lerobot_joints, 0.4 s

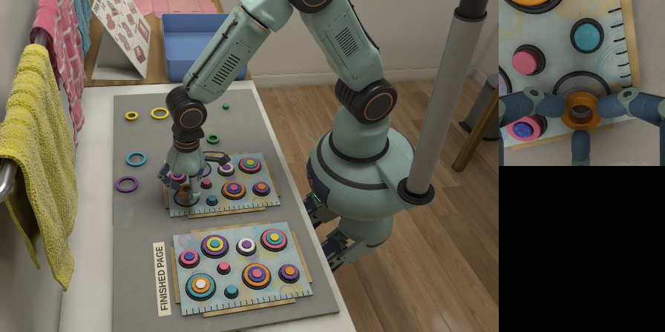R joints -5 22 111 -1 36 -33, 432 39 47, 1 0 -100, 78 63 1, 31, tips 0 -24 132, 20 11 132, -21 11 132. Torso joints 212. Base. Camera 571 775 839, -28 -68 -68, -95 30 9
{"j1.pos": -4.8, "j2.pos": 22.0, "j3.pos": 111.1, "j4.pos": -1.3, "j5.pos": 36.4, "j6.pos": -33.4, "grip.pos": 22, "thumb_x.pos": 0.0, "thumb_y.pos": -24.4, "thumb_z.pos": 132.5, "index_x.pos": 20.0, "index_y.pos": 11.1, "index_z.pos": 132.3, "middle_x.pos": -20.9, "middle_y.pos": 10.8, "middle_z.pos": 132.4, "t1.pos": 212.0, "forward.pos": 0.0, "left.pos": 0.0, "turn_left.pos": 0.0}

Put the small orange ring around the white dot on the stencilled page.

{"j1.pos": -4.8, "j2.pos": 23.8, "j3.pos": 111.3, "j4.pos": -1.4, "j5.pos": 34.4, "j6.pos": -33.3, "grip.pos": 12, "thumb_x.pos": 0.0, "thumb_y.pos": -21.0, "thumb_z.pos": 131.0, "index_x.pos": 15.0, "index_y.pos": 8.2, "index_z.pos": 129.4, "middle_x.pos": -16.3, "middle_y.pos": 6.9, "middle_z.pos": 129.5, "t1.pos": 212.0, "forward.pos": -0.1, "left.pos": 0.1, "turn_left.pos": 0.0}
